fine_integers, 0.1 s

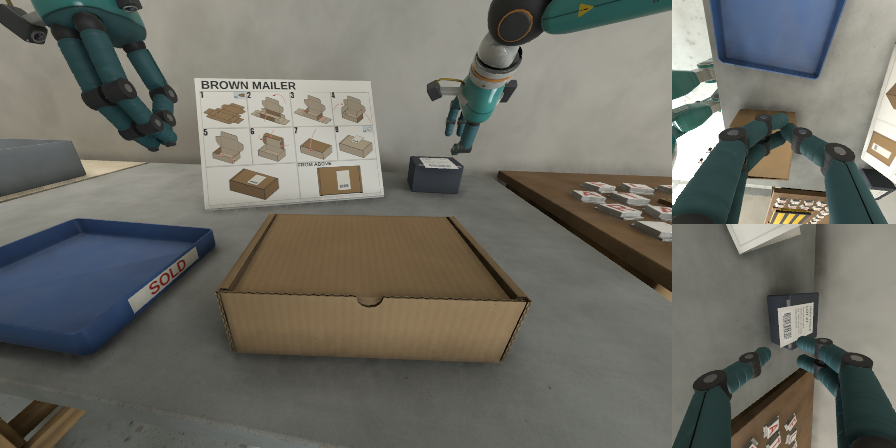R 729 -244 149, 69 -12 -71, 70 -12 70, 28, tips 0 -23 146, 12 22 147, -12 22 146. L 486 195 187, -1 -25 -97, 100 -4 0, 0, tips 0 5 144, 12 -3 146, -12 -4 146. Base. Head 0 26. Camera 197 0 219, 90 0 -44, 0 -100 0
72882,-24426,14929,18808,15942,6566,2782,0,-2306,14566,1151,2190,14673,-1151,2182,14644,48584,19499,18730,21292,20544,-2733,0,0,480,14407,1152,-325,14639,-1151,-433,14590,0,0,0,8,4592

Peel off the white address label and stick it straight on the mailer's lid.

73405,-24483,14243,18814,15946,6560,2795,0,-2334,14574,1152,2217,14723,-1152,2219,14704,48626,19485,18692,21285,20565,-2717,0,0,327,14344,1152,-214,14606,-1151,-466,14593,1,3,-1,-10,4587
